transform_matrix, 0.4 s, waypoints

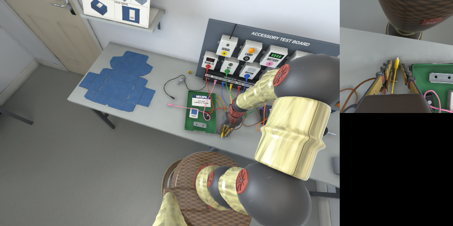R 338 -129 24, -19 1 -98, 6 100 -1, 29. Base. Camera 35 193 907, 43 2 -90, 5 -100 0
matrix: -0.980 0.062 -0.190 0.338 0.062 0.998 0.006 -0.129 0.190 -0.006 -0.982 0.024; gripper: 0.029
base: 0.000 0.000 0.000

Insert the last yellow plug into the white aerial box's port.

matrix: -0.980 0.059 -0.192 0.338 0.057 0.998 0.014 -0.129 0.193 0.002 -0.981 0.021; gripper: 0.000
